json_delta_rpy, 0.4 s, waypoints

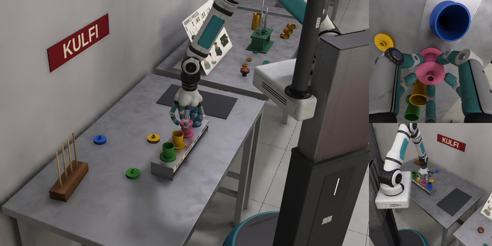R 269 426 120, 0 3 -100, -100 -9 0, 52, tips 0 -33 145, 31 -10 146, 20 27 146, -20 29 146, -32 -11 146. Base. Camera -1091 1148 1123, 74 -39 -55, -44 -90 4

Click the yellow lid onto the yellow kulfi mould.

{"arm": {"position": {"x": 13.0, "y": 14.1, "z": 40.1}, "rotation": {"roll": -0.2, "pitch": -0.2, "yaw": 0.7}, "grip": 0.36, "thumb": {"thumb_x": 0.0, "thumb_y": -3.0, "thumb_z": 0.6}, "index": {"index_x": 3.6, "index_y": -1.3, "index_z": 0.5}, "middle": {"middle_x": 1.2, "middle_y": 1.9, "middle_z": 0.6}, "ring": {"ring_x": -0.5, "ring_y": 1.1, "ring_z": 0.1}, "little": {"little_x": -2.4, "little_y": -0.4, "little_z": 1.0}}, "base": {"forward": 0.0, "left": 0.1, "turn_left": 0.0}}
